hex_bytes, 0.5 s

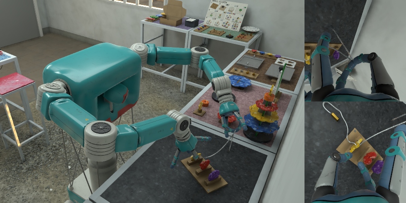R 185 736 779, 37 91 20, 47 0 -88, 22, tips 0 -18 124, 96 0 109, 0 18 123, -95 0 110. L 365 662 836, 22 65 -73, 96 -1 28, 0, tips 0 4 112, 75 0 122, 0 -5 113, -75 0 122. Base. Camera 817, 2 53 85, 100 -3 0

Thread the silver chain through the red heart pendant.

80B9FF7BE7EF8787F7D2C800800800800800800800800800800800800800800800800800800FF0800800800800800800800800800800800800800800800
